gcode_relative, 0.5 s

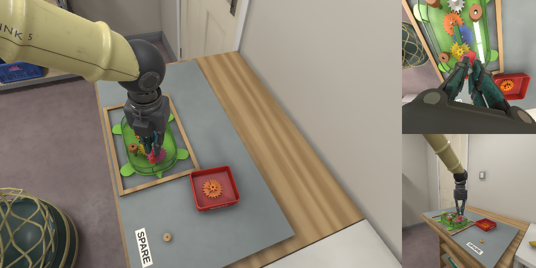R 744 -239 108, 1 0 -100, 79 -62 0, 10. Camera 668 -559 594, 32 49 -81, 88 -48 6

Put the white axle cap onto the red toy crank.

G91 G1 X1.0 Y0.5 Z-11.6 A0.0 B0.0 C0.0 S0.3
